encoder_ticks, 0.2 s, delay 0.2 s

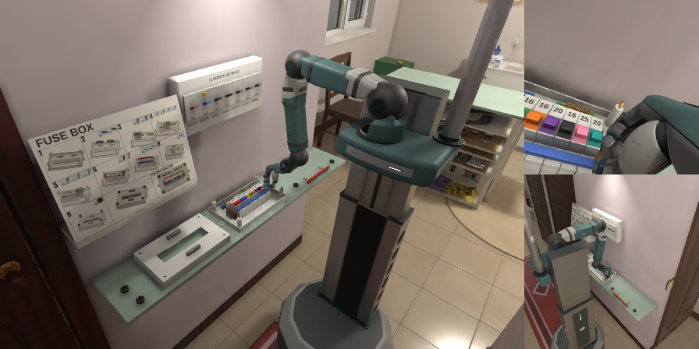R joints 93 77 116 -53 20, 49 -426 61, 22 -9 -97, -33 -95 2, 16, tips 15 31 124, 21 62 125, 4 62 125. Torso joints 888. Base. Camera 991 342 936, -63 -54 -56, -66 75 3
3108,2930,3364,1443,2275,16,15,31,124,21,62,125,4,62,125,888,0,0,2048

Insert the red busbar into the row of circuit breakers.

3113,2914,3381,1440,2264,16,15,31,125,21,62,125,4,62,125,888,0,0,2048
